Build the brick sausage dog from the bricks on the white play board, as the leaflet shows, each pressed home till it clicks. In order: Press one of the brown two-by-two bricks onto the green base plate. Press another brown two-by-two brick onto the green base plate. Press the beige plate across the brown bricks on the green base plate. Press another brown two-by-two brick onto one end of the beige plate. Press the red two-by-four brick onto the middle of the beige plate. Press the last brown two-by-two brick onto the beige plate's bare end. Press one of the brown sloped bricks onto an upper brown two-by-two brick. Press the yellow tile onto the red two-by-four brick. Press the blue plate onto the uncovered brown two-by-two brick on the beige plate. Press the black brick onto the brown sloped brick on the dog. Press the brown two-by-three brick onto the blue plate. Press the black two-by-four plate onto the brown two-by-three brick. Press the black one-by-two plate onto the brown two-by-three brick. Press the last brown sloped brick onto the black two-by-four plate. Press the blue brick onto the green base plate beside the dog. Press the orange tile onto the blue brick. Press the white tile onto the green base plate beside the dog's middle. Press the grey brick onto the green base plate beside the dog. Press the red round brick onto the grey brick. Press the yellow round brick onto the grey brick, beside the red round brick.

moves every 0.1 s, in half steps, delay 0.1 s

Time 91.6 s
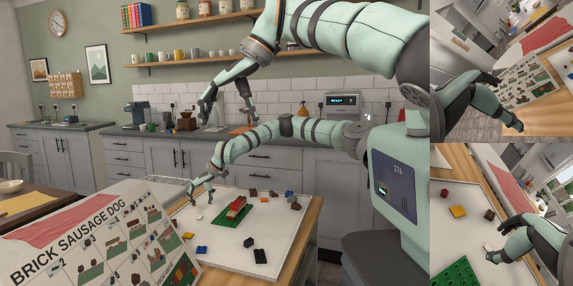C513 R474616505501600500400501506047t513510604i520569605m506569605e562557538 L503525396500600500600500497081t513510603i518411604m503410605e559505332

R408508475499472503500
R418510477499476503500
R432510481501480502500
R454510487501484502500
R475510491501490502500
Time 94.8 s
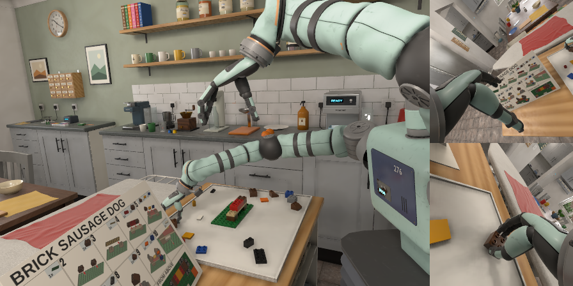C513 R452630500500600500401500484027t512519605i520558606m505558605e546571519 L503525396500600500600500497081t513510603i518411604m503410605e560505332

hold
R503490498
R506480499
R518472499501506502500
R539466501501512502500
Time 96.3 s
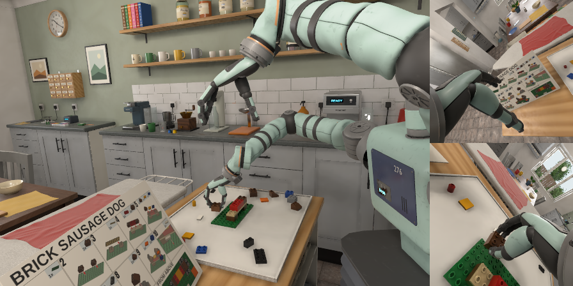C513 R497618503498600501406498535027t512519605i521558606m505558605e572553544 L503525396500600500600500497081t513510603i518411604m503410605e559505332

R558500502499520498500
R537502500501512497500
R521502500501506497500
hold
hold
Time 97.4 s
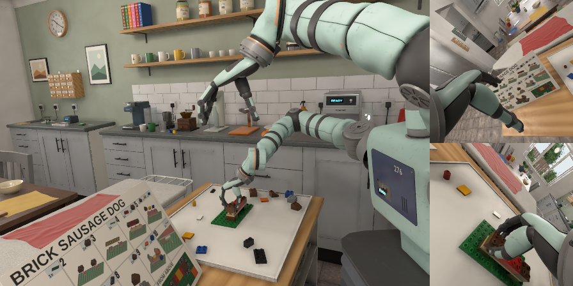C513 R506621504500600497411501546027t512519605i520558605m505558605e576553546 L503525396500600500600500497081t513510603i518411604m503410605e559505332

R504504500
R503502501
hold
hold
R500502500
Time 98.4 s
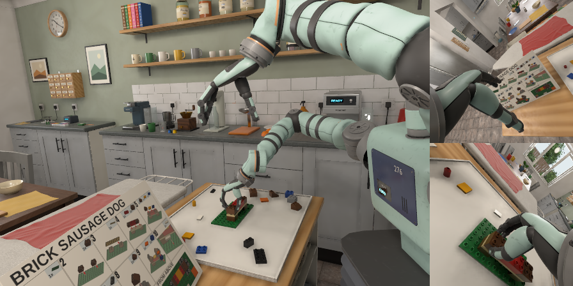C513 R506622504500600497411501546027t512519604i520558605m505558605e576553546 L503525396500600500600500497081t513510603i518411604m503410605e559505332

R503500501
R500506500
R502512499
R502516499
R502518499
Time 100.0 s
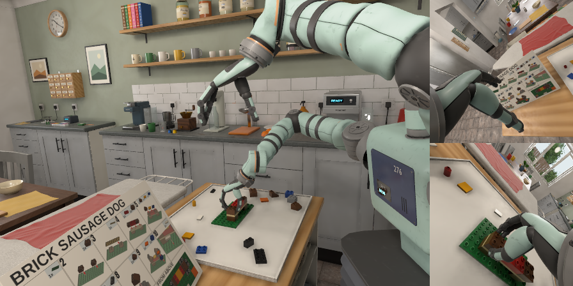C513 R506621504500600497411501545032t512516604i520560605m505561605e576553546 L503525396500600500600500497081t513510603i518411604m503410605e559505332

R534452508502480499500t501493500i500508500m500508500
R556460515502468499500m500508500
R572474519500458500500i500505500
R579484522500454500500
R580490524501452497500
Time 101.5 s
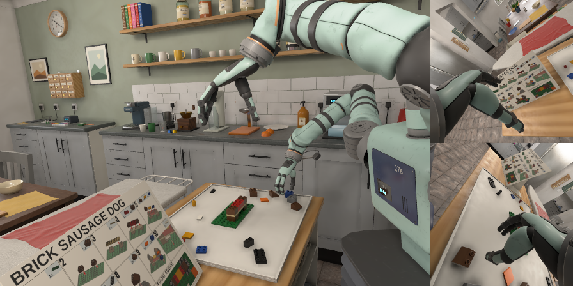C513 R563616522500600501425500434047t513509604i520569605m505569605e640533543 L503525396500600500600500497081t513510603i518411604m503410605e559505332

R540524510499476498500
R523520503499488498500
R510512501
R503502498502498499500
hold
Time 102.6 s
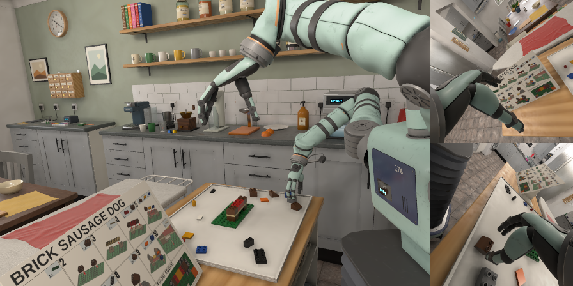C513 R569621523500600500434501425047t513509604i520569605m505569605e642536543 L503525396500600500600500497081t513510603i518411604m503410605e559505332

hold
hold
R502496499
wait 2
R503508496500502500500
R503518496500504500500
R501524497
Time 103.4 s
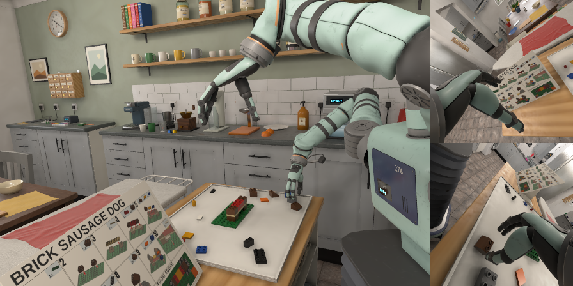C513 R568623523501600500433500426047t513509604i520569605m505569605e640536543 L503525396500600500600500497081t513510603i518411604m503410605e559505332

R502526499t500504500i500497500m500497500
R503524498t500506500i500495500m500495500
R503520498
R501512497501500502500t500505500i500496500m500495500
R501506497t500504500i500496500m500495500
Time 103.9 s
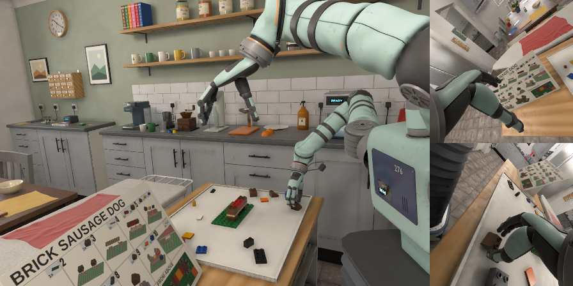C513 R568630523500600500432500426038t513514604i520564605m505565605e637538546 L503525396500600500600500497081t513510603i518411604m503410605e559505332

Ri500496500m500495500
R502498499t500503500i500496500m500495500
Rt500503500i500496500m500495500
Rt500499500i500496500m500498500
Rt499500500i500501500
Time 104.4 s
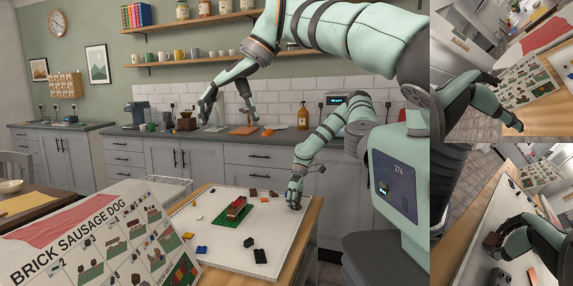C513 R568631523500600500432500426029t513517604i520559605m505559606e636538546 L503525396500600500600500497081t513510603i518411604m503410605e559505332

Rt500507499i500499500m500497499
Rt501515497i500497499m500495498
Rt501518496i499493499m500493497
Rt501516496m500492497
R501486497i499492498m500491497
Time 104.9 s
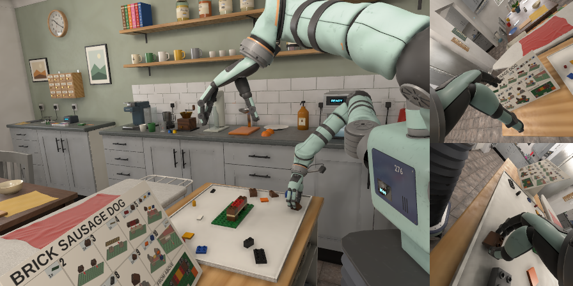C513 R568631523500600500432500427027t513519604i520559605m505559605e636538546 L503525396500600500600500497081t513510603i518411604m503410605e559505332

R496472497500504500500
R484462500500514500500
R466456501500526500500
R449458503500538500500
R438466505501546502500
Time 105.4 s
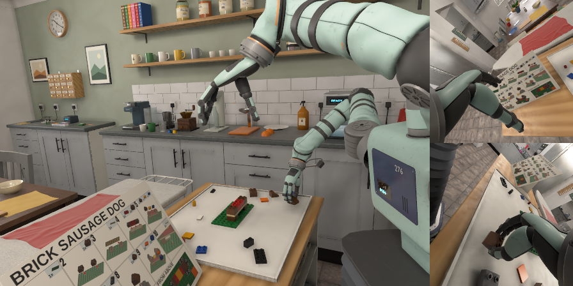C513 R563622524500600501422501437027t513519604i520558605m506558605e635533545 L503525396500600500600500497081t513510603i518411604m503410605e559505332

R436472504501548502500
R437476503501546502500e441464501
R442482498500544500500
R446484498498542501500
R444482502501542502500
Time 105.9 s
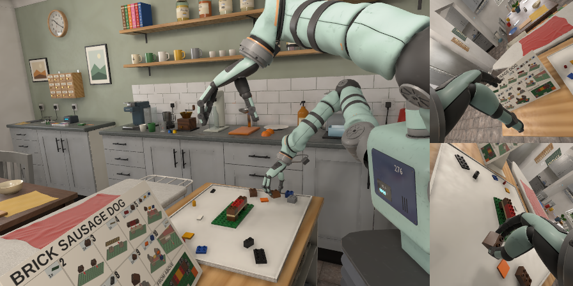C513 R545617525502600500403502475027t513519604i520558605m506558605e622527546 L503525396500600500600500497081t513510603i518411604m503410605e559505332

R437482505502548503500
R430484507502552503500
R428486506504552503500
R431488504504550503500
R440492504501544502500
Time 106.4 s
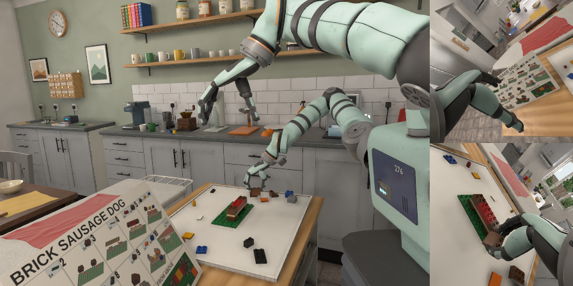C513 R527614526501600500402501521027t513519604i520558605m506558605e608537551 L503525396500600500600500497081t513510603i518411604m503410605e559505332

R454496503503536501500
R470500500503524501500
R484502500503514501500
hold
hold
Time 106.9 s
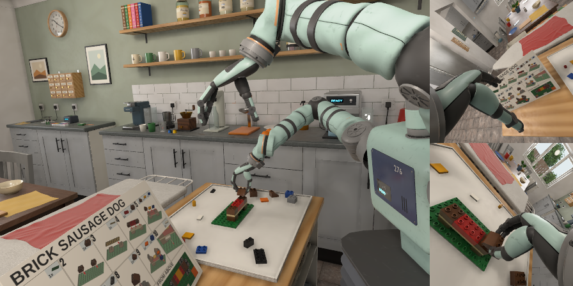C513 R517614527500600500410500544027t513519604i520558605m506558605e599543552 L503525396500600500600500497081t513510603i518411604m503410605e559505332

hold
R503500496t502519495i499491498m499490497
R503504496501498502500t503525492i499488497m499487495
R502508499t503526491
R502508499t503527491i499487497m499486495
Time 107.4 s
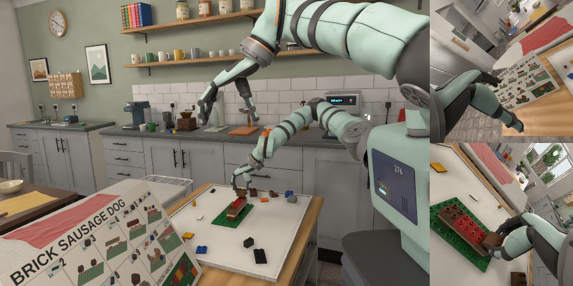C513 R517616526500600501410499544026t514519604i520558605m505558605e598544552 L503525396500600500600500497081t513510603i518411604m503410605e559505332

R503506498
R503504498t502526491i498487496
R501500497t502527491
R499500498
R501500497
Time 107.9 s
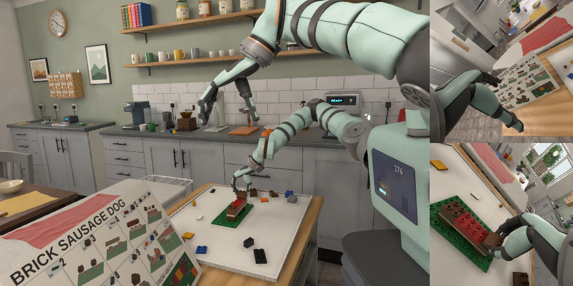C513 R517617526500600501410499543026t513519604i519557605m505557605e598544552 L503525396500600500600500497081t513510603i518411604m503410605e559505332

R503498496
hold
R505498497
R504498500
R504500503
R501500502
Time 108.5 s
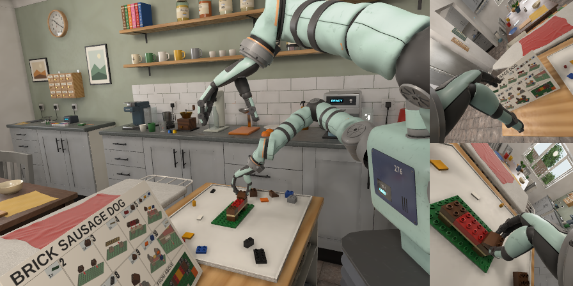C513 R517617526499600501410499543026t513519604i519558605m505557605e598544552 L503525396500600500600500497081t513510603i518411604m503410605e559505332

R499500498
R501506497
R502512499
R502518499
R502520499
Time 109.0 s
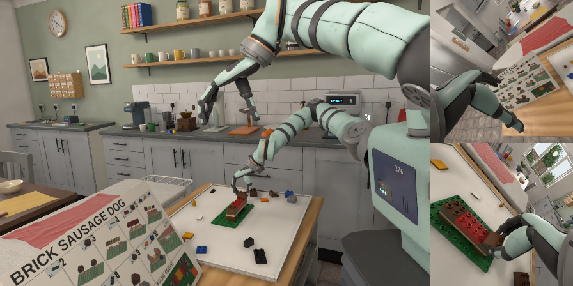C513 R517618526499600501410499543026t513519604i519558605m505557605e598545552 L503525396500600500600500497081t513510603i518411604m503410605e559505332

hold
hold
hold
R502506499t501514497i500494499m500493498
R503498498500500500500t500501500i500500501m500500501
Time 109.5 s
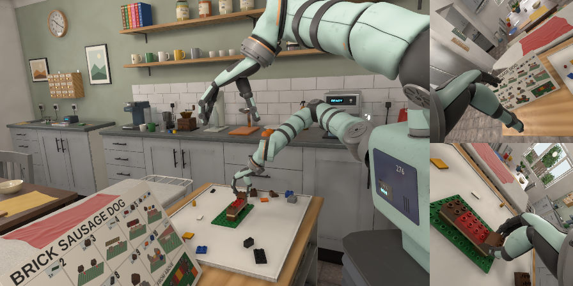C513 R517618526499600501410499543026t513519604i519557605m504557605e597545552 L503525396500600500600500497081t513510603i518411604m503410605e559505332

R503496498t500499500i500501500m500501500
R503496498t500499500i500501500m500501500
R503486498t500499499i500502499m500502499
R502476495t500498500i500503500m500503500
R489466483498500501500t500494500i500507500m500507500
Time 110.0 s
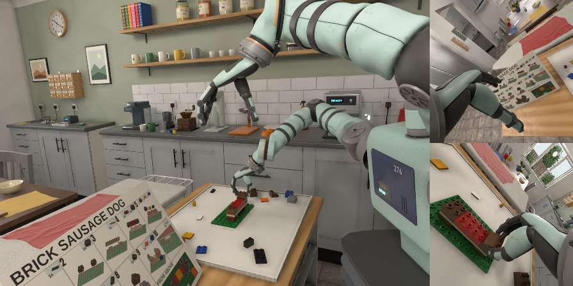C513 R517617526499600501410499543031t513516604i520560605m505560605e598544552 L503525396500600500600500497081t513510603i518411604m503410605e559505332

R469462469t500496500i500505500
R449474453496498500500i500503500m501504500
R434490438493498499500
R430500431493498499500
R429504430491498500500t500501500
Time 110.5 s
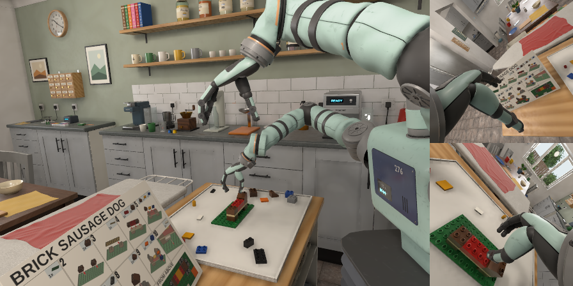C513 R505611515500600496410501543041t513512604i520565605m505566605e583551549 L503525396500600500600500497081t513510603i518411604m503410605e559505332

R430506431491496500500e420532467
R430508431493496499500
R433514432493498499500
R431518433492498502500
R431522433492498502500
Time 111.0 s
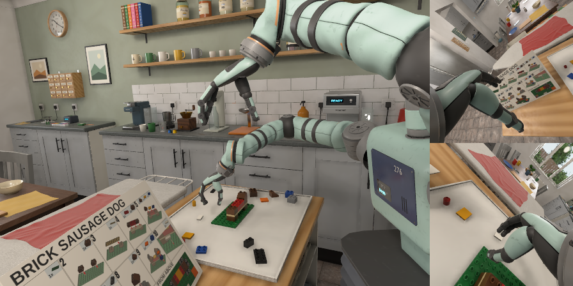C513 R485615496502599489409506540040t513513604i520565605m505566605e561560537 L503525396500600500600500497081t513510603i518411604m503410605e559505332

R433524437494498501500
R442530445494498501500
R454532455495498503500
R473528472
R489522488499500503500
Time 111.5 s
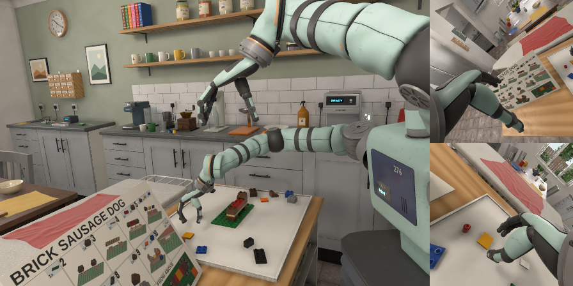C513 R469623481503598483408509538040t513513604i520565605m506566605e549568524 L503525396500600500600500497081t513510603i518411604m503410605e559505332

R498512497
hold
hold
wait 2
Ri500501500
Rt500497501i500504501m500496498
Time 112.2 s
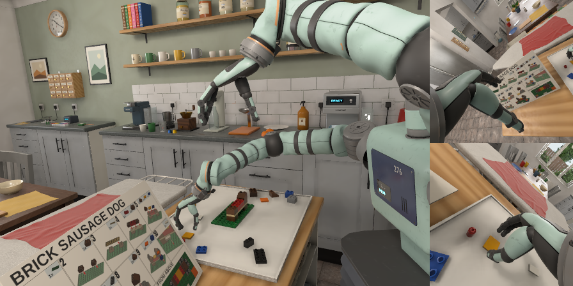C513 R468626480502598483408508538040t513513604i520565605m506566605e549570523 L503525396500600500600500497081t513510603i518411604m503410605e559505332

Rt500490501i498512501m499483490
Rt500482500i495518500m499473473
Rt500480499i495517499m500477465
Rt500485498i495512498m501487472
Ri497506498m501497483
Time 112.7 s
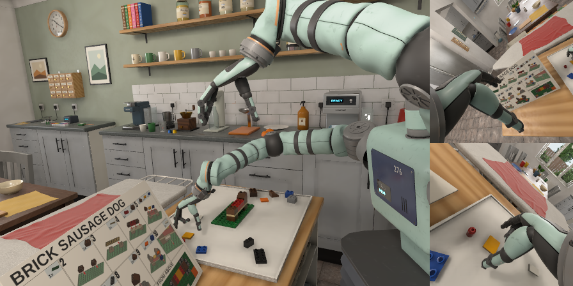C513 R468626480502598483408508538055t513495604i515585605m505538575e549570523 L503525396500600500600500497081t513510603i518411604m503410605e559505332

hold
Rm500500496
Rt500502501i500497501m500500498
Rt500508501i500493499
R503500501t501510498i500488492
Rt500512494i500489489
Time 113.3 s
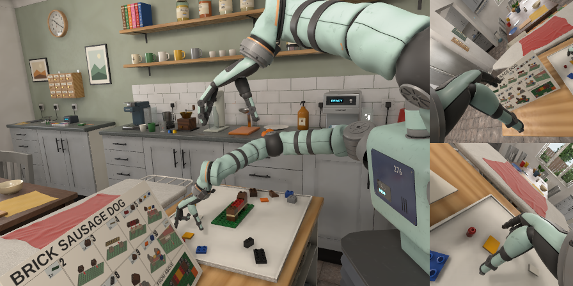C513 R468626480502598483408508538054t512493604i513581605m505537563e549570523 L503525396500600500600500497081t513510603i518411604m503410605e559505332

R500500500i500490488
R500500500i500491492
R503502501497500499500t497498492i500497496
R503508501i500498499
R500514500500500500500t499499488i500498500
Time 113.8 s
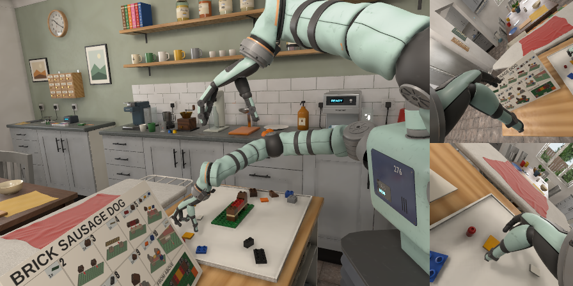C513 R468627480502598482408509538032t514508601i513567591m505537563e549571523 L503525396500600500600500497081t513510603i518411604m503410605e559505332

R502520499t500506492i500498500
R503524498t500501500i501498500
R502524499t500503501i501495499m500500497
R503520501t500502498i500497500m500499500
R503514501t499501496i500495500
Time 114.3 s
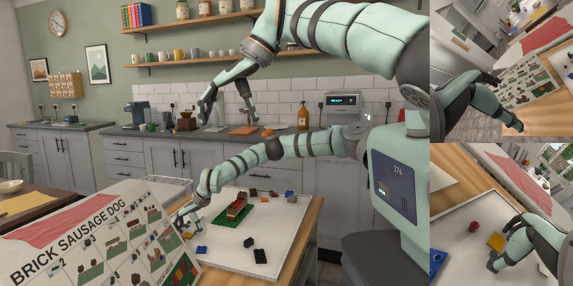C513 R468634480502598482408509538028t513510594i514563591m505537561e549574522 L503525396500600500600500497081t513510603i518411604m503410605e559505332

R502508499i500496501m500500501
R503502498t500504498i500495500
R503500498t501505500i501495501
Ri501495500
Rt501504500i501495500
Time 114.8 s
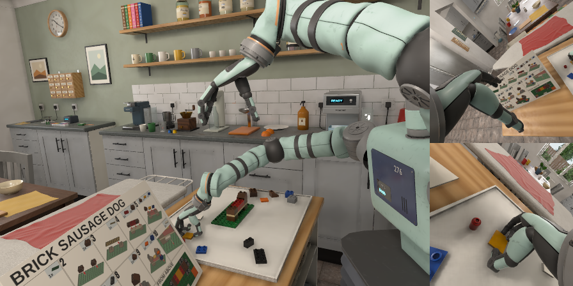C513 R468636480502598482408509538019t513515591i514556591m505537562e549575522 L503525396500600500600500497081t513510603i518411604m503410605e559505332

Rt500500499i500499500
Rt500502499i500498499m500500499
Rt499502499i500497498m500500497
Rt500504500i501496499
Rm500500497
Ri501495499m500500497
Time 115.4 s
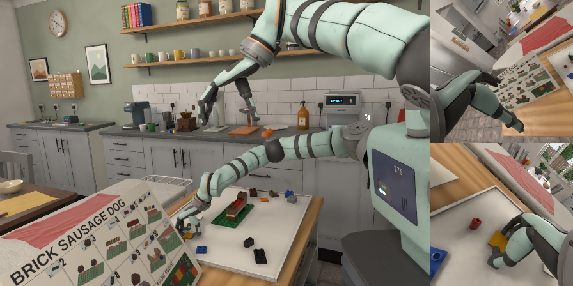C513 R468636480502598482408509538017t514517591i515556592m505537559e549575522 L503525396500600500600500497081t513510603i518411604m503410605e559505332

hold
hold
R502486499m500500497
R506470503
R521448513498500501500e512468525
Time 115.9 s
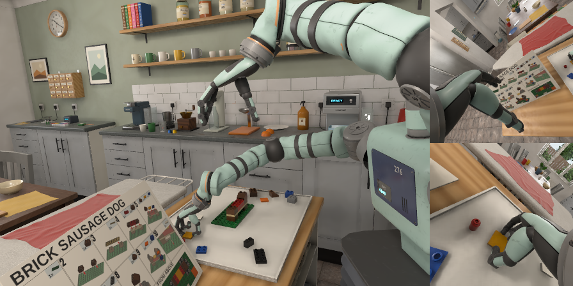C513 R468633481502598482408509538017t514517592i515556592m505537555e549574523 L503525396500600500600500497081t513510603i518411604m503410605e559505332

R538434527496502500500e526456543
R562438546496504500500t499502498m500501500
R581448560496504497500
R590462567496504497500
R592472570495504498500
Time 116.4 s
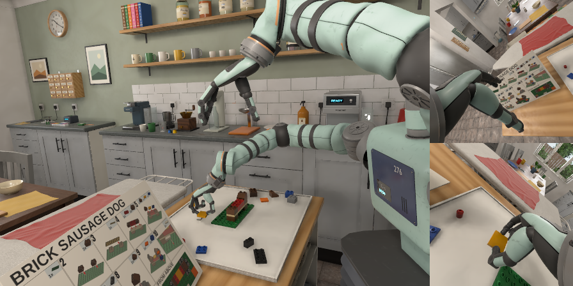C513 R483620492501598479409510540018t513517591i515556592m505538554e560564536 L503525396500600500600500497081t513510603i518411604m503410605e560505332

R593482572494504497500
R593486569494504497500
R585492562496504497500
R573498553496502497500
R553504537496502497500
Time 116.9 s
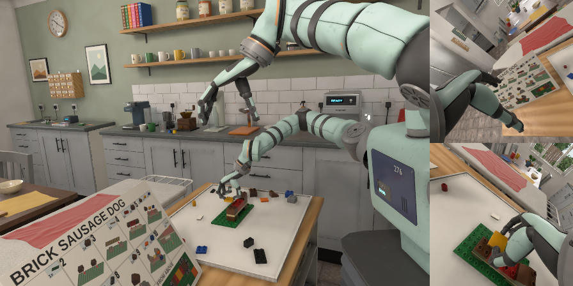C513 R508617511501597474410512543017t513517591i515556592m505538554e589551551 L503525396500600500600500497081t513510603i518411604m503410605e559505332

R530506520
R514502508t500501499i500495498
Rt500500499i500496498m500500501
hold
Rm500499502
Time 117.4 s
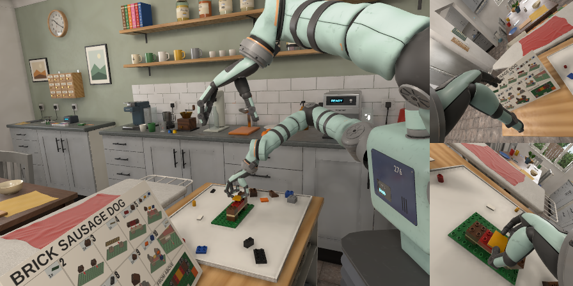C513 R512619514501596473411513543018t513516591i514556592m505538555e593549552 L503525396500600500600500497081t513510603i518411604m503410605e559505332

R502496499500502500500
R500500500497506504500
R498506501496508505500
R500508500497506504500
R502510499
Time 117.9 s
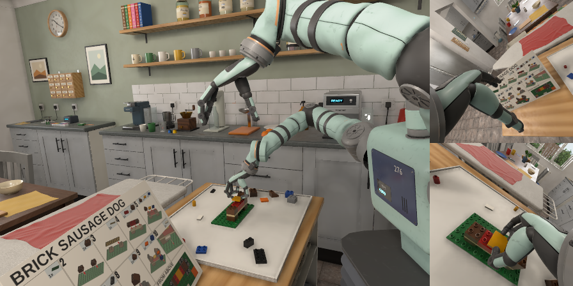C513 R511620515498596471412512547018t513516591i514556591m505537556e593549552 L503525396500600500600500497081t513510603i518411604m503410605e559505332

R502508499
R501504497
R503500496
R505498497
R504498500
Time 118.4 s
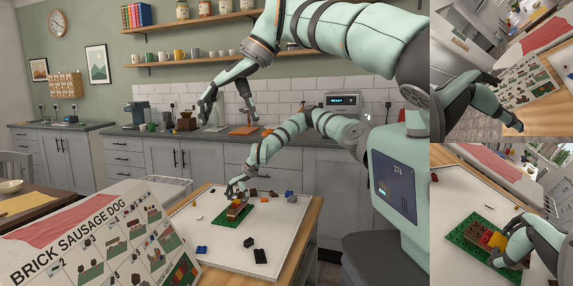C513 R511622515498596471413512547018t513516591i514556591m505537556e593550552 L503525396500600500600500497081t513510603i518411604m503410605e559505332

R501498502
R498498501
R497498499
R500498496
R501498493
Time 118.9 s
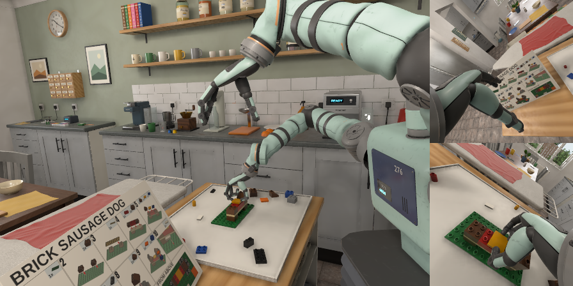C513 R511622515498596471413512547018t514516591i514556591m505537556e593550552 L503525396500600500600500497081t513510603i518411604m503410605e559505332

R503498496
R504498500t500502499
R504500500t500503499i501496499
R502502499m500500499
R502502499t499503499
